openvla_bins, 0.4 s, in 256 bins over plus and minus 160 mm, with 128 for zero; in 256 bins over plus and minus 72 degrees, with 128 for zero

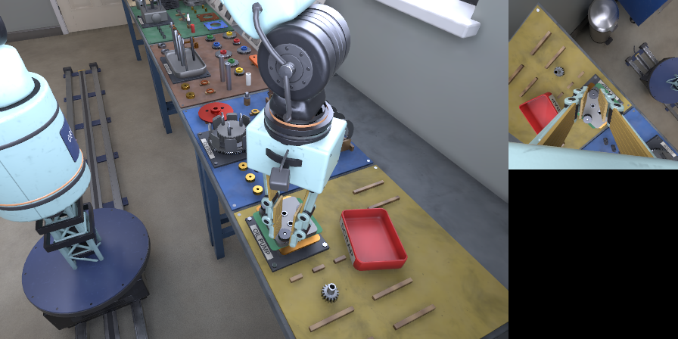R 59 111 602, 0 72 69, -88 -33 34, 29. Camera 584, 0 -72 -69

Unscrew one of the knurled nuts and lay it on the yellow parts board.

127 127 128 128 107 108 30
